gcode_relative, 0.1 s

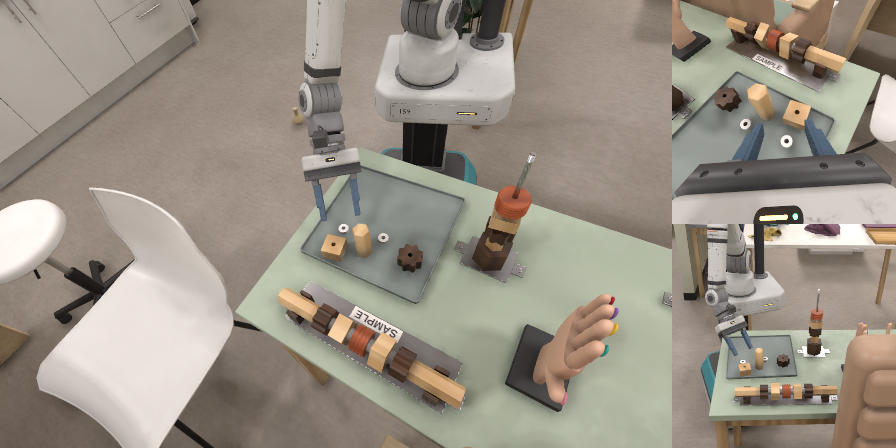R 549 -126 75, 67 23 -70, 33 -95 0, 58. Camera 951 47 656, -52 -24 -82, -23 96 -14

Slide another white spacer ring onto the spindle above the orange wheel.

G91 G1 X0.0 Y-0.2 Z-1.4
